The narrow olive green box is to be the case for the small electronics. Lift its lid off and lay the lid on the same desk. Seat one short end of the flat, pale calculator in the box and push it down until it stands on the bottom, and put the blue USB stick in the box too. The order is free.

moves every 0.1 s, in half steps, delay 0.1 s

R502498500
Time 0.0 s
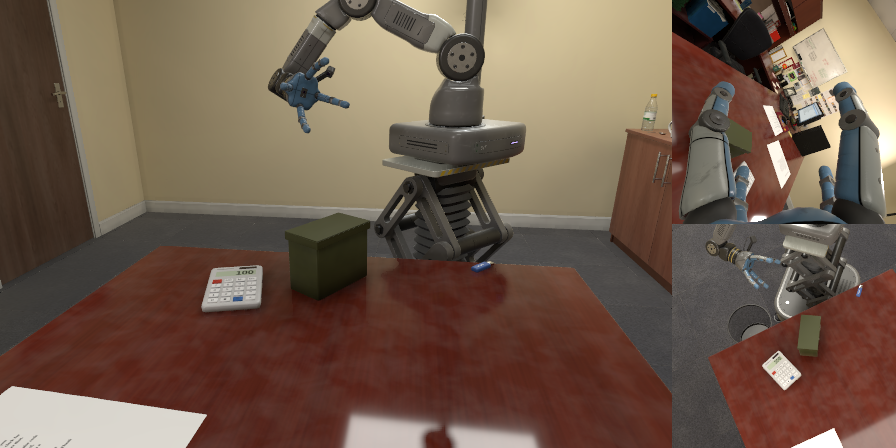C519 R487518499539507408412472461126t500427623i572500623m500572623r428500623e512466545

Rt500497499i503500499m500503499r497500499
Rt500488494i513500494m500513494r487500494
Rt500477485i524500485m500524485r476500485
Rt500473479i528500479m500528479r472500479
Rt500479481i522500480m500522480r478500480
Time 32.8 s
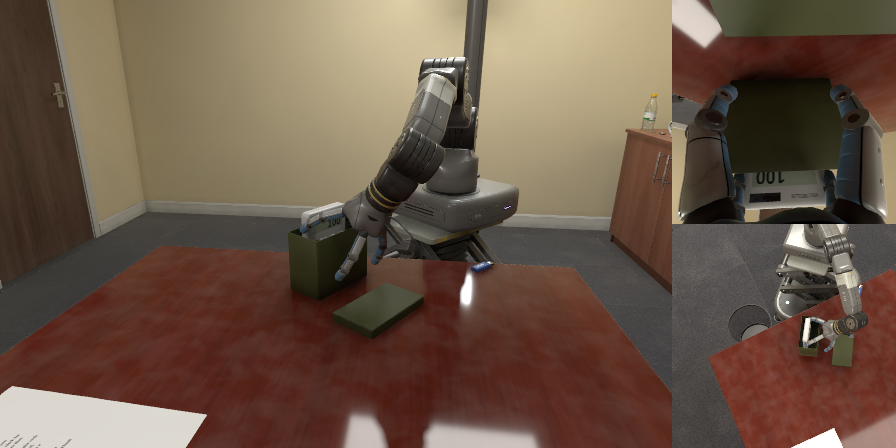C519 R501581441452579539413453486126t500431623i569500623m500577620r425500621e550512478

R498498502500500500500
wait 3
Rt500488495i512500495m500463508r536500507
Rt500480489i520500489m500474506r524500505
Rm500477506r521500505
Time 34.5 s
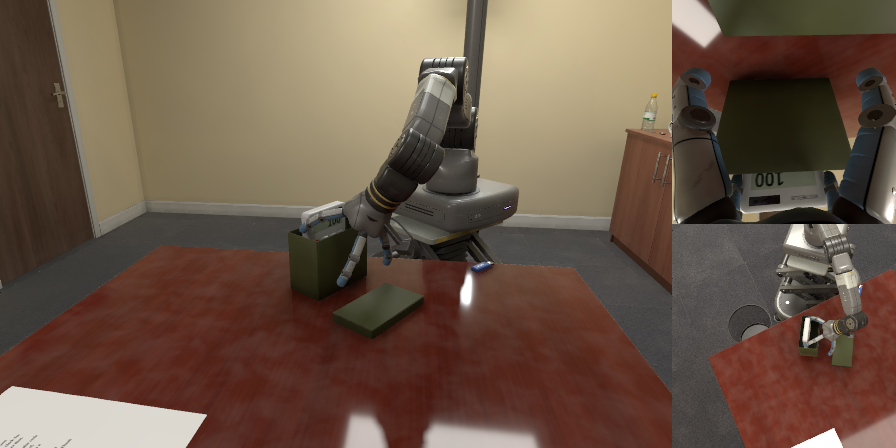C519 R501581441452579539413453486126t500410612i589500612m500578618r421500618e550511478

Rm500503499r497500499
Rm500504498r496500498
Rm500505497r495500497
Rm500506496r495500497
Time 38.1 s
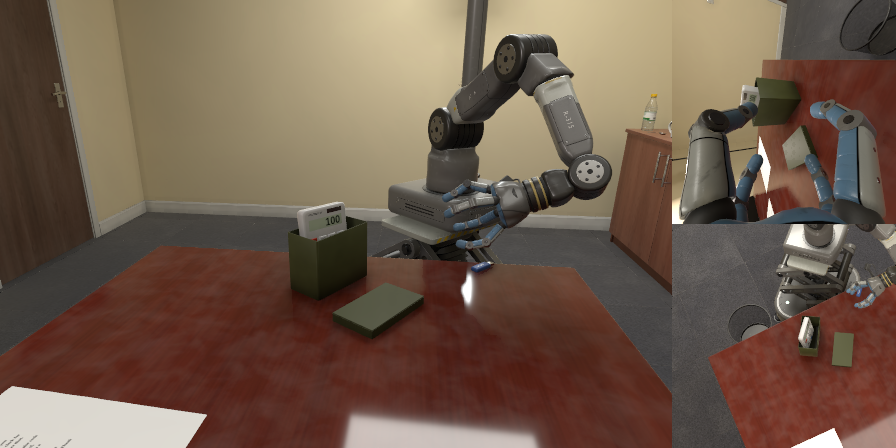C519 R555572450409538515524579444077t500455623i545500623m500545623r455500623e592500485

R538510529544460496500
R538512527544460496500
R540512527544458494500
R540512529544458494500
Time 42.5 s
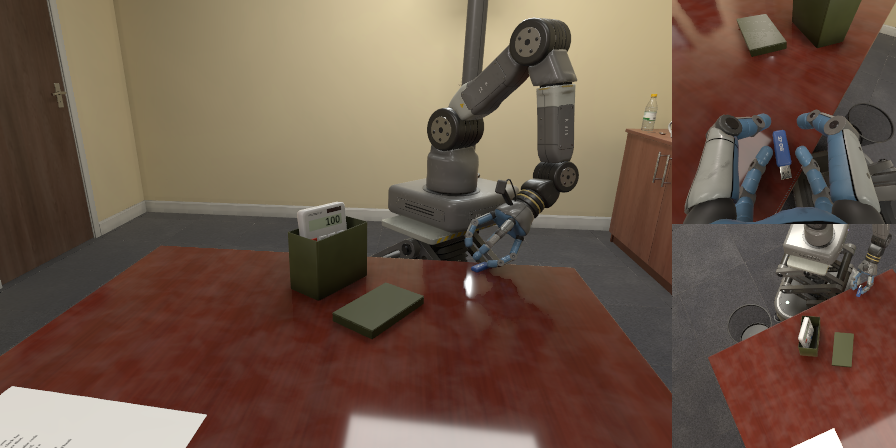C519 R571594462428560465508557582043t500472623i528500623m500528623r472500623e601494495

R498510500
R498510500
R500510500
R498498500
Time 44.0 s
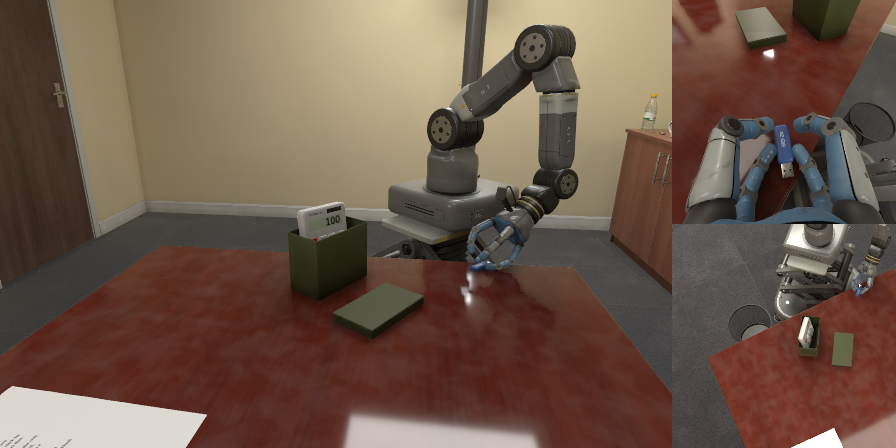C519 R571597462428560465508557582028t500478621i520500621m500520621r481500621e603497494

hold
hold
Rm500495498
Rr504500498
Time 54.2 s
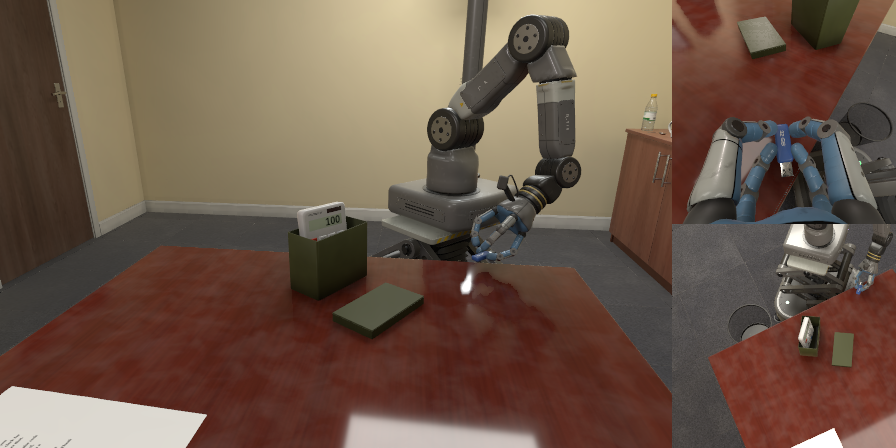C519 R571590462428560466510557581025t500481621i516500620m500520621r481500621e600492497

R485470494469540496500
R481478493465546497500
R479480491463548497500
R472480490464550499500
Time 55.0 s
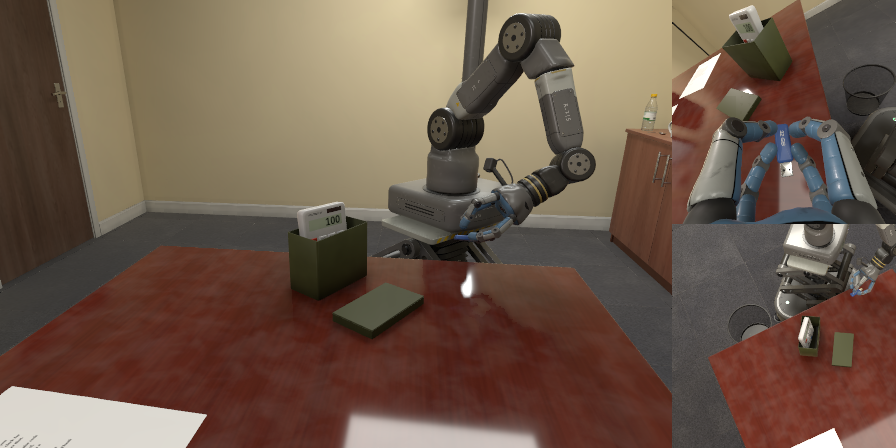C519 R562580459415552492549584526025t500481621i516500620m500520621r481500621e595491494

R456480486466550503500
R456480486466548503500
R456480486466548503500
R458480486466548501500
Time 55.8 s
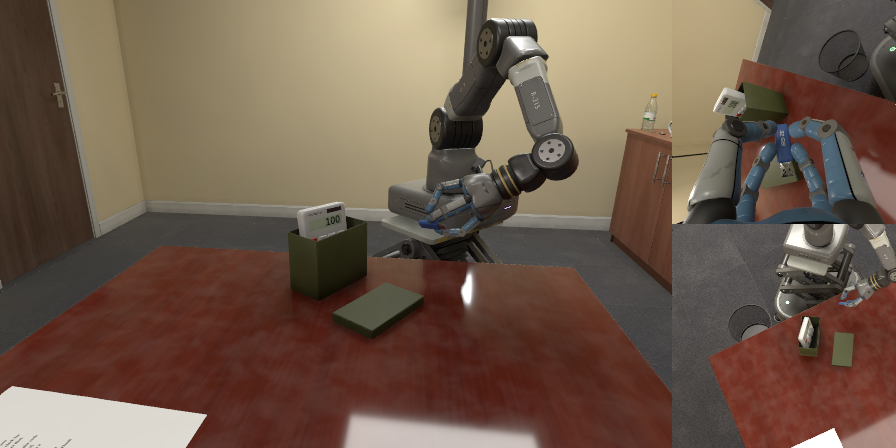C519 R544572453422556528536577448025t500481621i516500620m500520621r481500621e581494487

R456480486466548503500
R456480488466548503500
R454480490466548505500
R454480490466548505500
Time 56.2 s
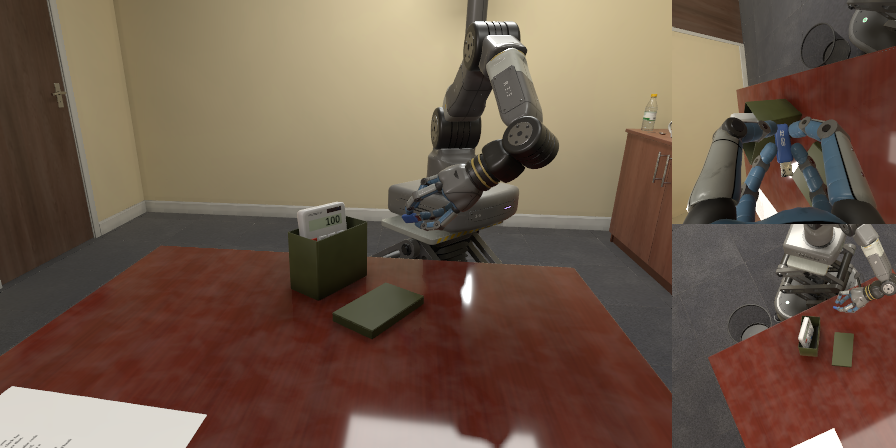C519 R534568450435564541507559419025t500481621i516500620m500520621r481500621e571496484

R454480490466548505500
R456480490464548505500
R454482488465548507500
R454482490465548507500
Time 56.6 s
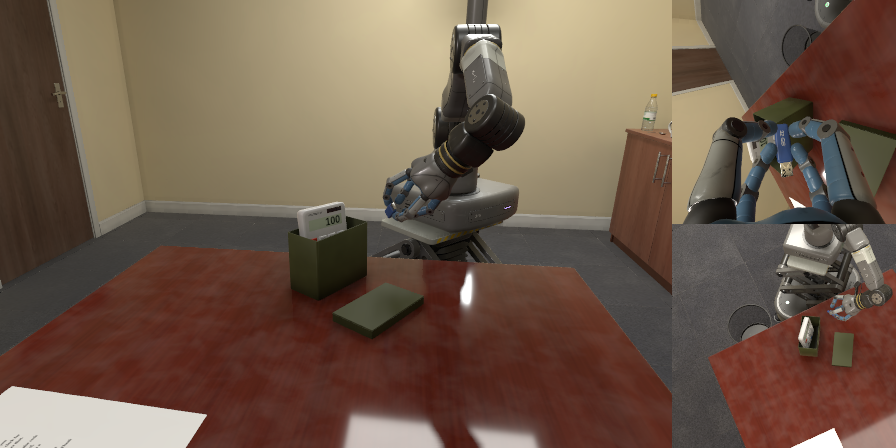C519 R525564447449573545473536411025t500481621i516500620m500520621r481500621e563497484

R454484490467548507500
R454486490467548507500
R452488490467548507500
R451488493467548507500
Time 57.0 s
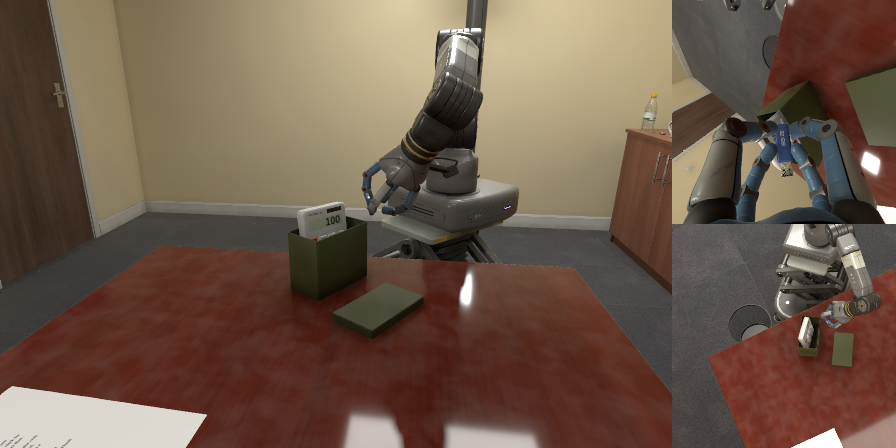C519 R516562445460581543444515418025t500481621i516500620m500520621r481500621e558499484

R451490495466548505500
R453492496466550505500
R457494498466550505500
R462498499467548507500
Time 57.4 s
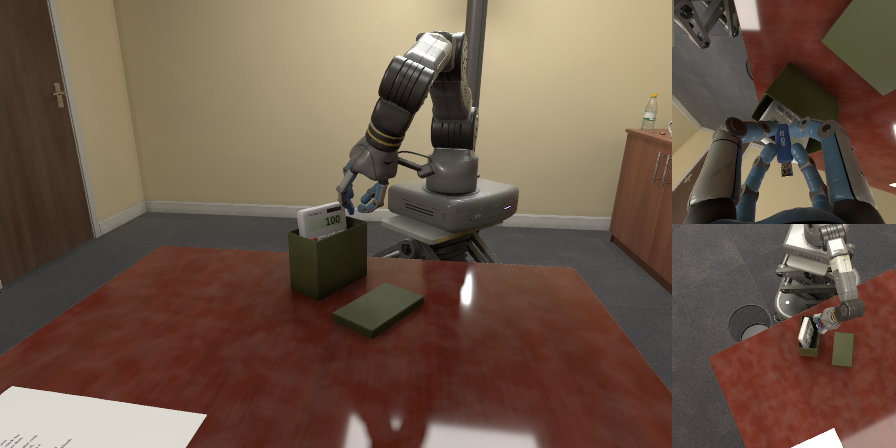C519 R506561443471589535418495443025t500481621i516500620m500520621r481500621e550500485

R470500500469546506500
R478500501473544506500
R484500500476540503500
R490502499482532502500
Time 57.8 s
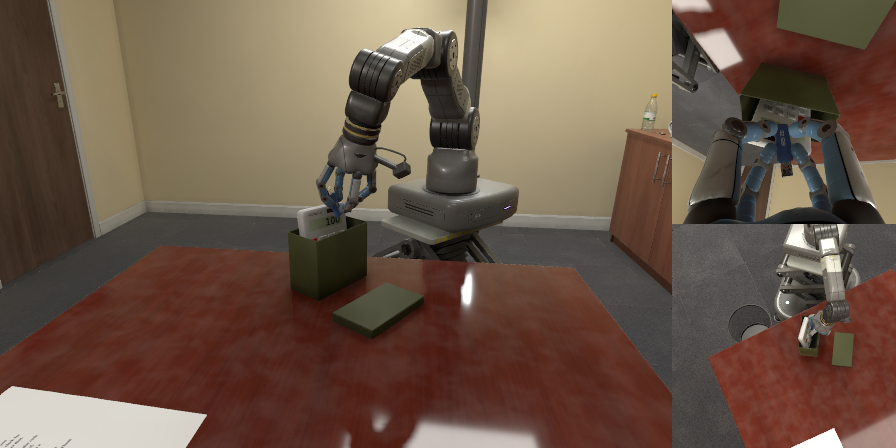C519 R501561443477595523404483476025t500481621i516500620m500520621r481500621e546499488

R492500501486524502500
R496498503492514501500
R500498502
hold
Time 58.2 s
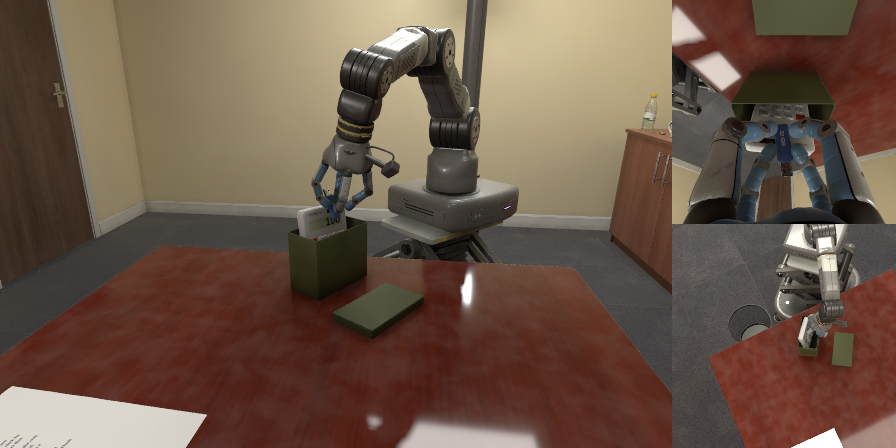C519 R499561442480596519402481493025t500481621i516500620m500520621r481500621e544498490

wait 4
R502498502
hold
hold
hold
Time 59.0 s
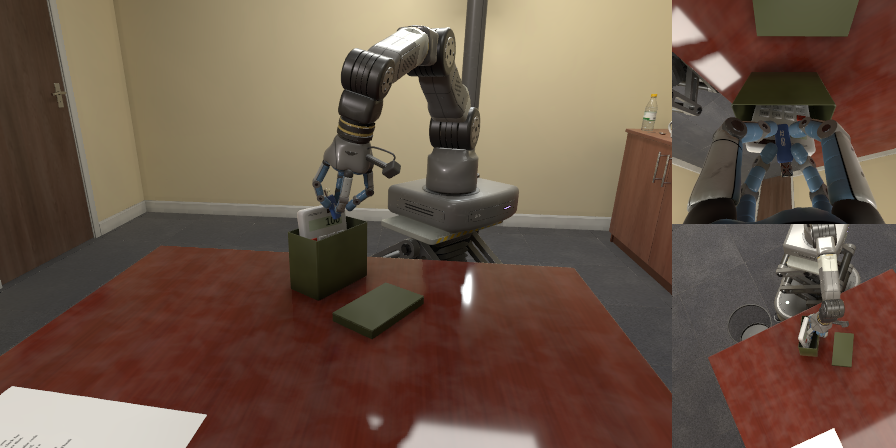C519 R500562442480596519402481493025t500481621i516500620m500520621r481500621e545498490

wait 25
R500506502
R502514500
R502520500500502500500
R502524500
R504522497
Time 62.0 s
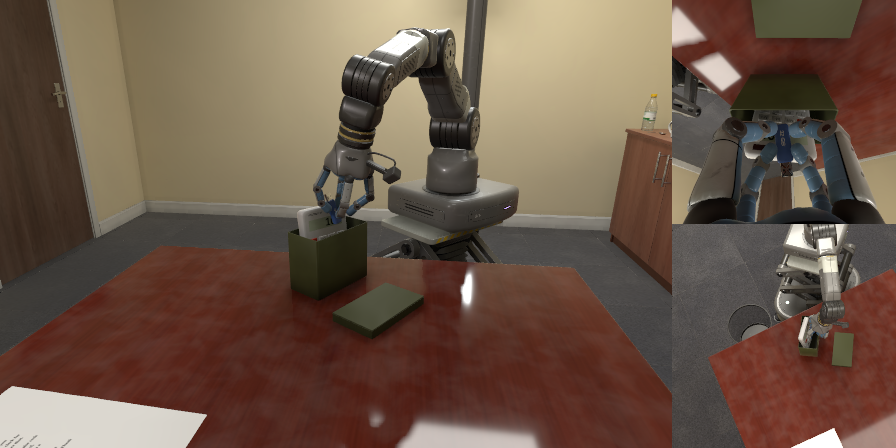C519 R500565442480596519402481494025t500481621i516500620m500520621r481500621e544499489

R509518493
R511516490
R511512492
hold
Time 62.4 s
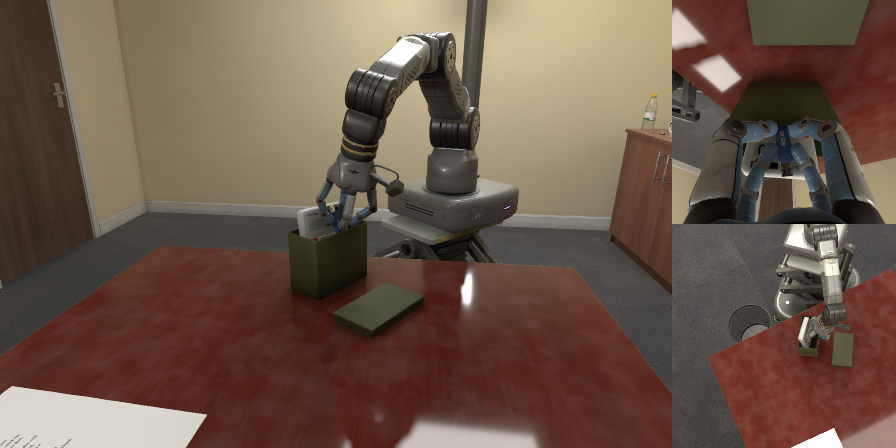C519 R501569441480596519402481494025t500481621i516500620m500520621r481500621e545500488

R502500500
hold
hold
hold
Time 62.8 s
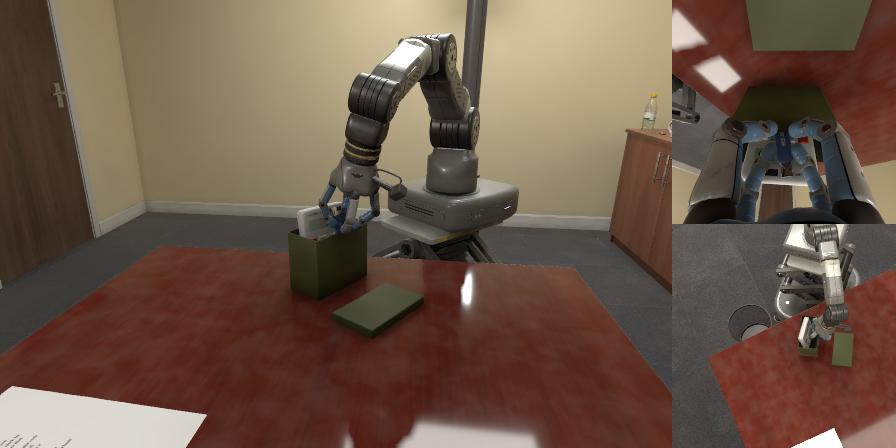C519 R502570440480596519402481494025t500481621i516500620m500520621r481500621e545500488

hold
R500502502
R500506502
R500508502
R500508500
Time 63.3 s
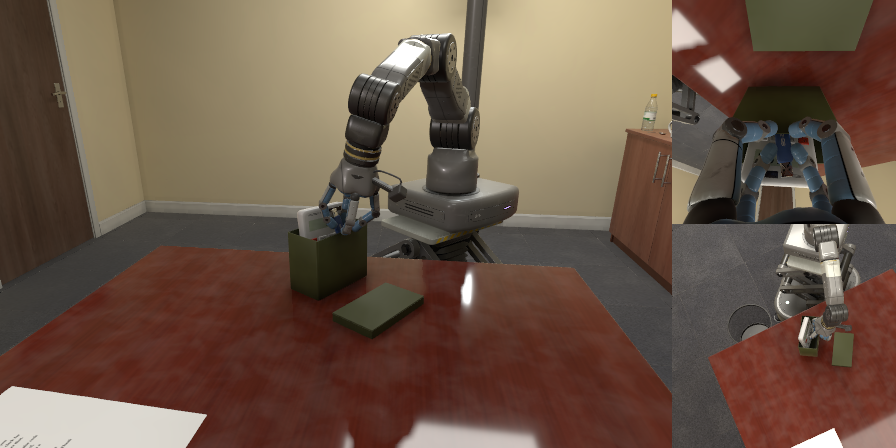C519 R502571440480596519402481494025t500481621i516500620m500520621r481500621e545501488

R500508500
R500508502
R500508502
R500508502
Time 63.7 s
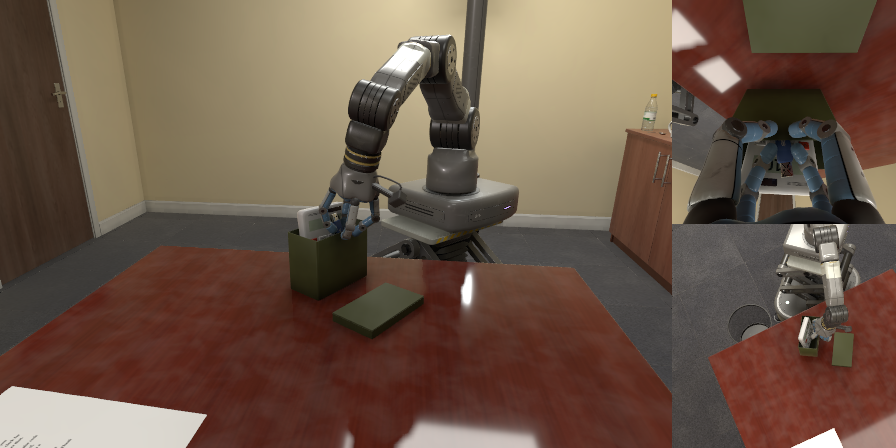C519 R502573440480596519402481493025t500481621i516500620m500520621r481500621e545501487

R500508502
R500508502
R500506500
R500504500
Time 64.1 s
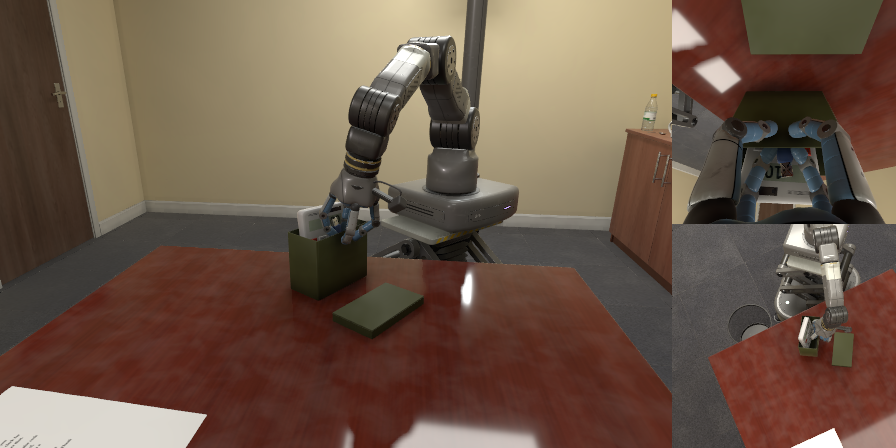C519 R502575440480596519402481494025t500481621i516500620m500520621r481500621e544502487

R500502502
Rr505500498
hold
hold
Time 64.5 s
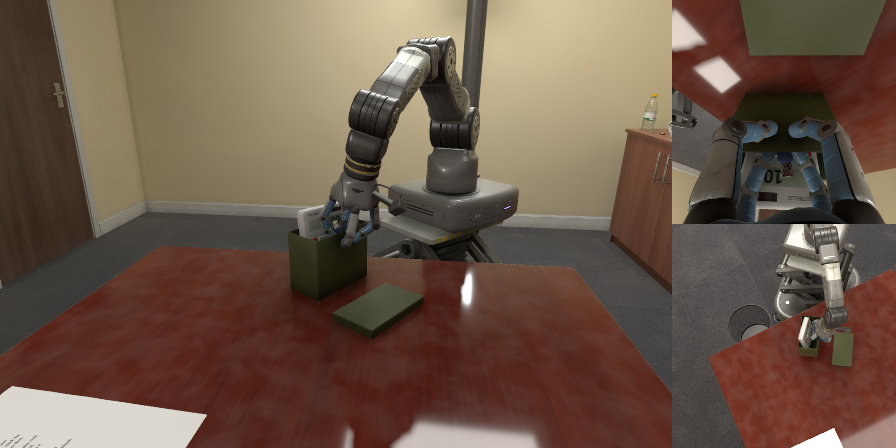C519 R502576440480596519402481494025t500481621i516500620m500520621r481500621e544502487

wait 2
R500506500
R500516500
R500524502
R500526502
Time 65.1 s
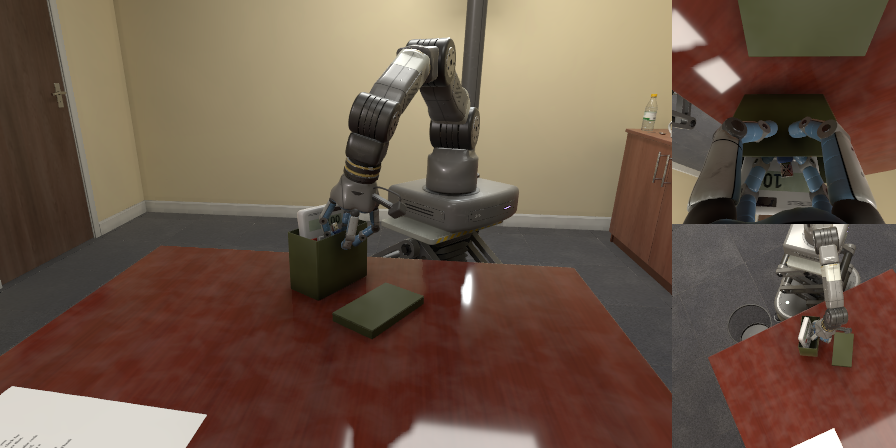C519 R502578440480596519402481494025t500481621i516500620m500520621r481500621e544503486

R500528502
R500526502
R500524502
R500520502
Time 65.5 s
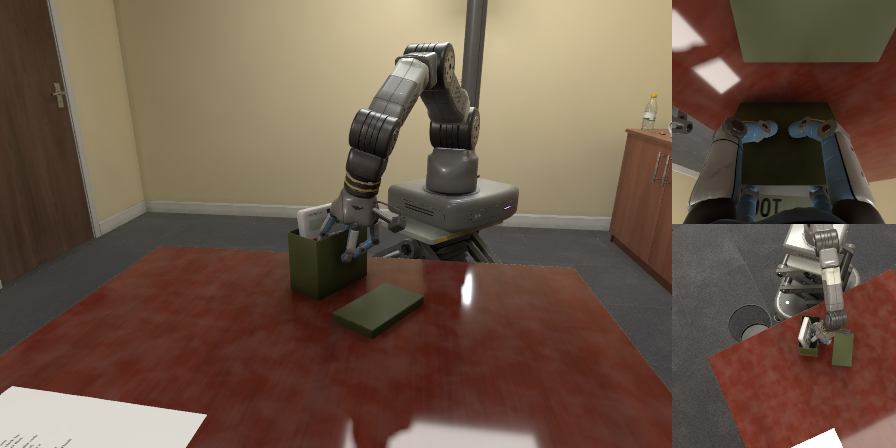C519 R502584440480596519402481494025t500481621i516500620m500520621r481500621e544505485

R500510502
R500502500
Rt500498501i502500501m500498499r502500499
Rt500495502i506500503m500503501r497500501
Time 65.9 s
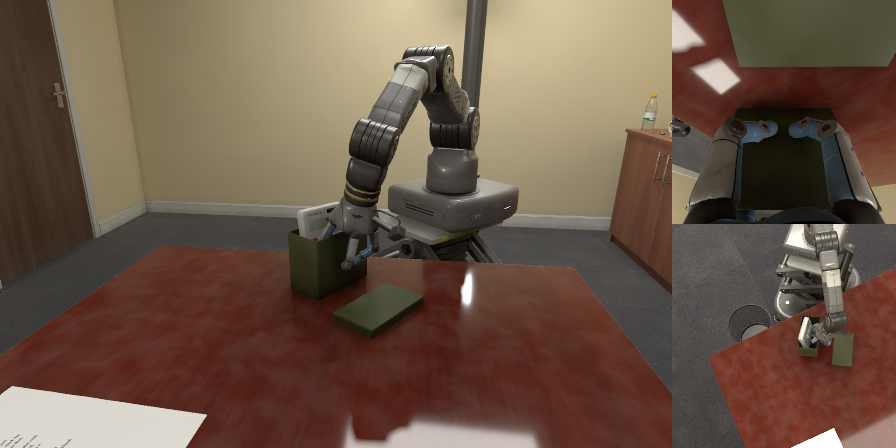C519 R502587440480596519402481494025t500481621i516500620m500520621r481500621e543506484

Rt500493502i509500503m500506501r494500501
Rm500506502r494500502
Rt500497501i505500501r495500501
Rm500502501r498500501
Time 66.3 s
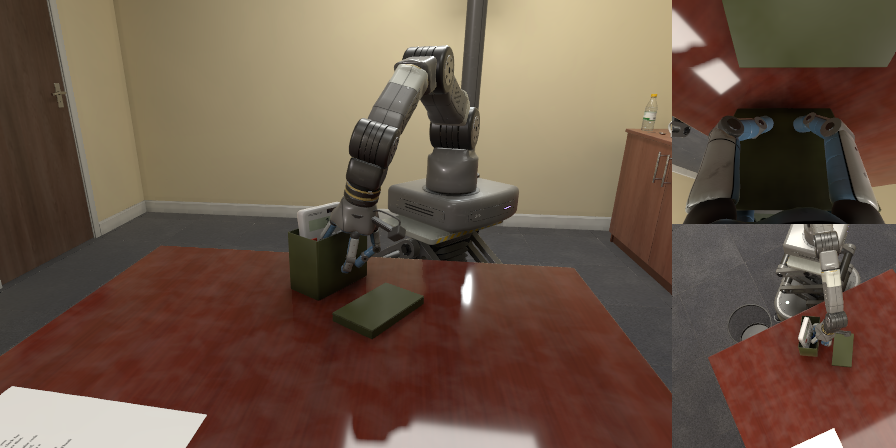C519 R502587440480596519402481494038t500474623i524500623m500526623r475500623e543506484

hold
hold
hold
R500484502
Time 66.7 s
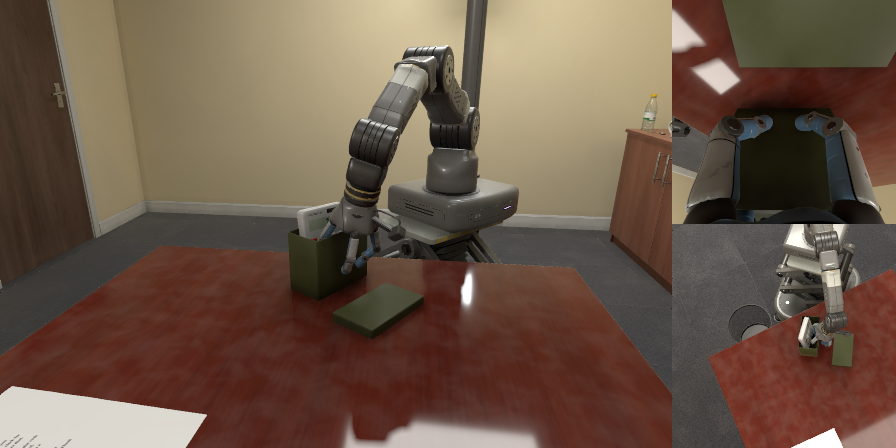C519 R502587440480596519402481494039t500474623i525500623m500526623r474500623e543506484

R500468502
R500456502
R500450502
R498444502
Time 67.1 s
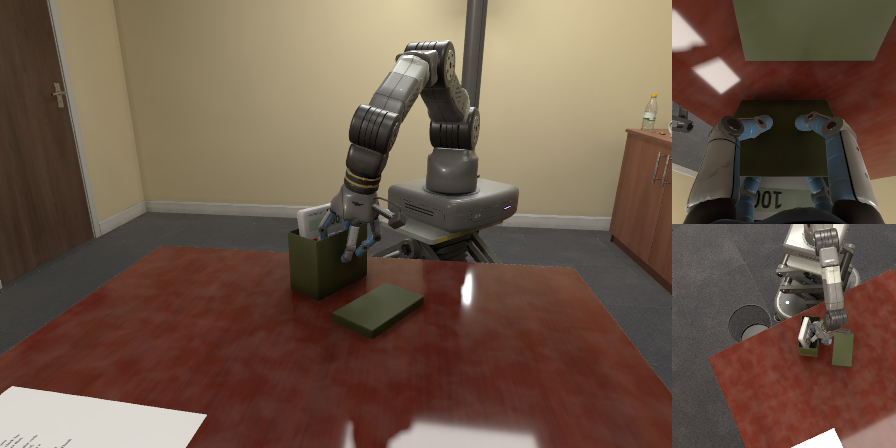C519 R502581440480596519402481494039t500474623i525500623m500526623r474500623e544504486

R500442500
R505442495
R513442490t500494500i506500500m500506500r494500500
R527444478t500485500i516500500m500515500r485500500
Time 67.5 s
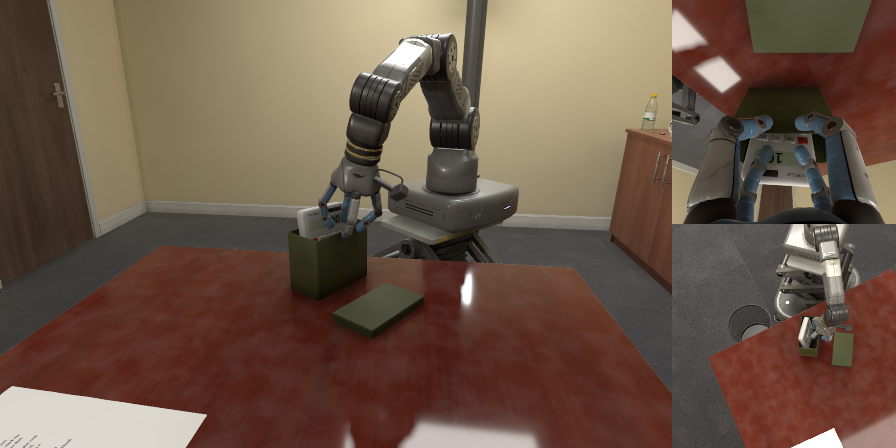C519 R503569439480596519402481494039t500474623i525500623m500526623r474500623e545500488

R542442466
R547444459t500490500
R547446459
R540452466
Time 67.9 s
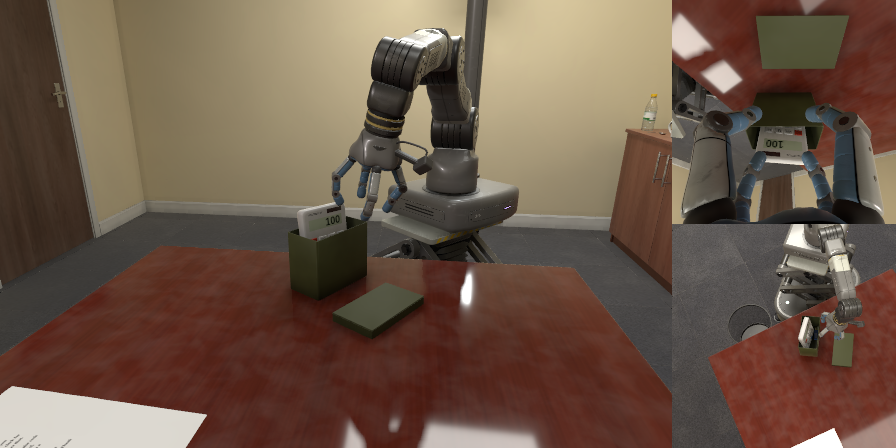C519 R513555431480596519402481493068t500459623i541500623m500540624r460500624e550504483

R531460474
R520474483
R513484490
hold
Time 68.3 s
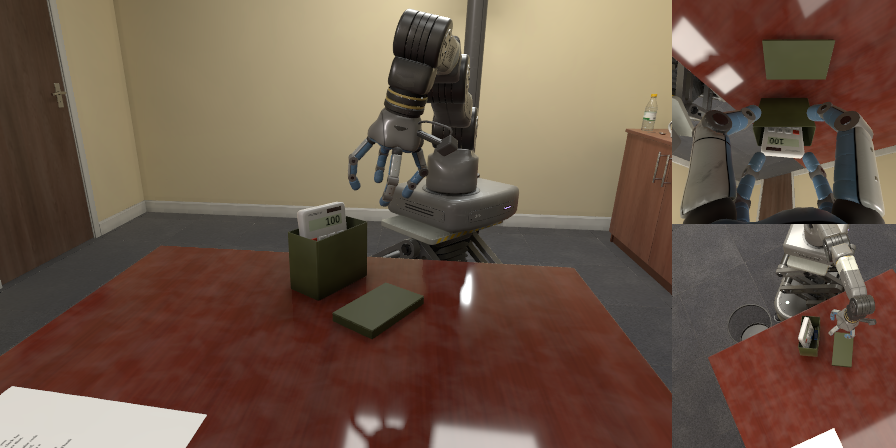C519 R518549426480596519402481493069t500459623i541500623m500541623r459500624e551512478

hold
R500498502
hold
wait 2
R498498502498500500500
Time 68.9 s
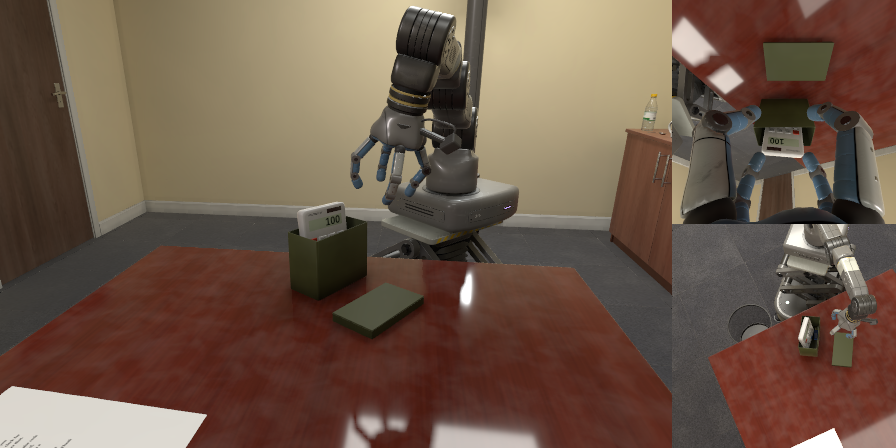C519 R518549426480596519402481493069t500459623i541500623m500541623r459500624e551513477

hold
hold
hold
hold
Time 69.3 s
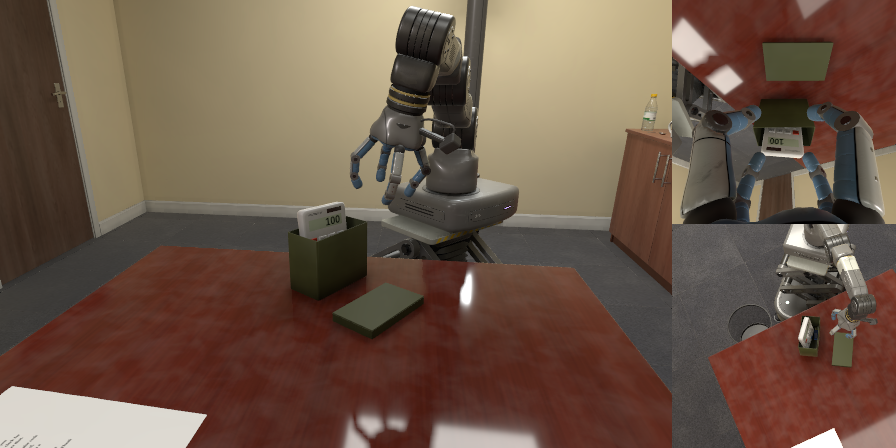C519 R518549426480596518402481493069t500459623i541500623m500541623r459500624e551511478

hold
hold
hold
hold
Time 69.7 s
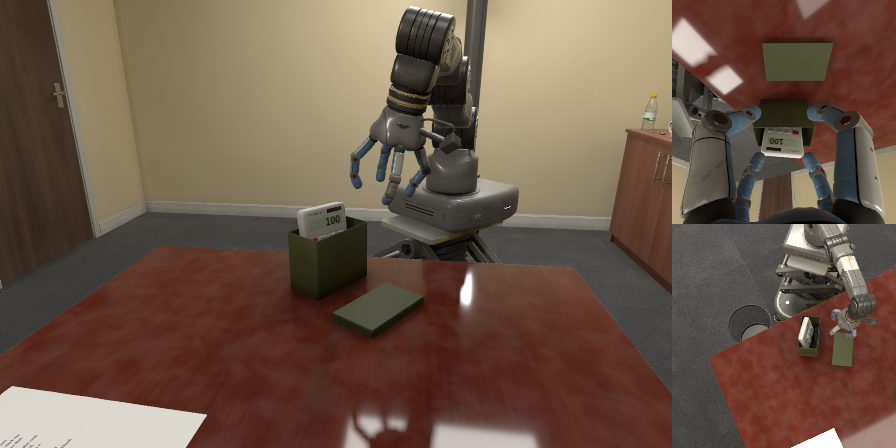C519 R518549426480596518402481493069t500459623i541500623m500541623r459500624e551511478

hold
hold
hold
hold
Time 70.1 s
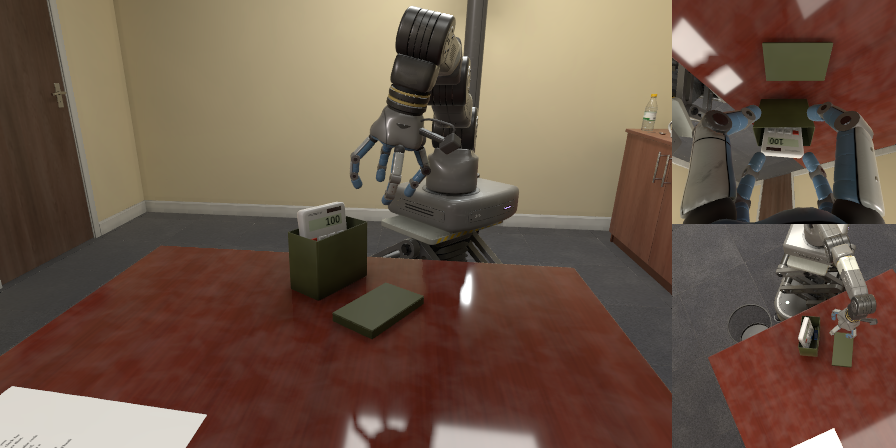C519 R518549426480596518402481493069t500459623i541500623m500541623r459500624e551511478

done
